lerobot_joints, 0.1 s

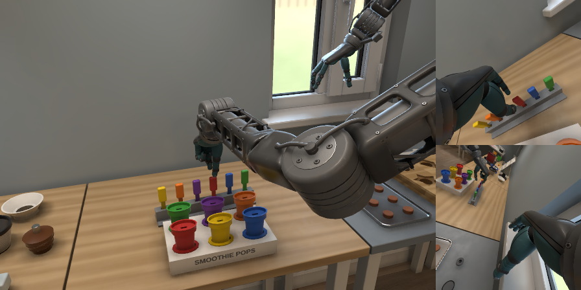R joints 2 139 -38 138 37 4 70, 355 -380 294, 0 0 -100, 91 42 0, 96, tips 15 -12 123, 21 106 124, 4 106 125, -13 107 122. L joints 48 29 -61 82 55 -53 -2, 607 72 139, 1 0 -100, -70 72 -1, 16, tips 15 -25 124, 15 -68 125, 6 -44 74, -10 -40 66. Torso joints 523. Base. Camera 235 801 568, 40 -83 -40, -91 -42 -4
{"right_j1.pos": 2.3, "right_j2.pos": 138.7, "right_j3.pos": -38.5, "right_j4.pos": 138.4, "right_j5.pos": 36.6, "right_j6.pos": 4.0, "right_j7.pos": 70.0, "right_grip.pos": 100, "right_thumb_x.pos": 14.9, "right_thumb_y.pos": -12.0, "right_thumb_z.pos": 123.1, "right_index_x.pos": 21.1, "right_index_y.pos": 105.7, "right_index_z.pos": 124.2, "right_middle_x.pos": 4.0, "right_middle_y.pos": 106.3, "right_middle_z.pos": 125.3, "right_ring_x.pos": -12.5, "right_ring_y.pos": 106.7, "right_ring_z.pos": 121.6, "left_j1.pos": 48.4, "left_j2.pos": 29.1, "left_j3.pos": -60.9, "left_j4.pos": 82.4, "left_j5.pos": 55.3, "left_j6.pos": -53.0, "left_j7.pos": -2.4, "left_grip.pos": 16, "left_thumb_x.pos": 15.1, "left_thumb_y.pos": -25.4, "left_thumb_z.pos": 124.3, "left_index_x.pos": 15.4, "left_index_y.pos": -68.3, "left_index_z.pos": 125.4, "left_middle_x.pos": 6.3, "left_middle_y.pos": -43.6, "left_middle_z.pos": 73.8, "left_ring_x.pos": -9.8, "left_ring_y.pos": -40.5, "left_ring_z.pos": 65.8, "t1.pos": 522.6, "forward.pos": 0.0, "left.pos": 0.0, "turn_left.pos": 0.0}

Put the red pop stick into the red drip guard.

{"right_j1.pos": 2.4, "right_j2.pos": 138.5, "right_j3.pos": -38.5, "right_j4.pos": 138.4, "right_j5.pos": 36.5, "right_j6.pos": 3.9, "right_j7.pos": 70.0, "right_grip.pos": 100, "right_thumb_x.pos": 14.9, "right_thumb_y.pos": -12.0, "right_thumb_z.pos": 123.1, "right_index_x.pos": 21.1, "right_index_y.pos": 105.6, "right_index_z.pos": 124.2, "right_middle_x.pos": 3.9, "right_middle_y.pos": 106.3, "right_middle_z.pos": 125.3, "right_ring_x.pos": -12.6, "right_ring_y.pos": 106.7, "right_ring_z.pos": 121.6, "left_j1.pos": 48.8, "left_j2.pos": 27.0, "left_j3.pos": -61.5, "left_j4.pos": 80.2, "left_j5.pos": 54.1, "left_j6.pos": -53.1, "left_j7.pos": -1.7, "left_grip.pos": 16, "left_thumb_x.pos": 14.9, "left_thumb_y.pos": -25.6, "left_thumb_z.pos": 124.5, "left_index_x.pos": 15.3, "left_index_y.pos": -68.7, "left_index_z.pos": 125.6, "left_middle_x.pos": 6.2, "left_middle_y.pos": -43.2, "left_middle_z.pos": 73.4, "left_ring_x.pos": -9.8, "left_ring_y.pos": -39.9, "left_ring_z.pos": 65.0, "t1.pos": 522.7, "forward.pos": 0.1, "left.pos": 0.0, "turn_left.pos": 0.0}
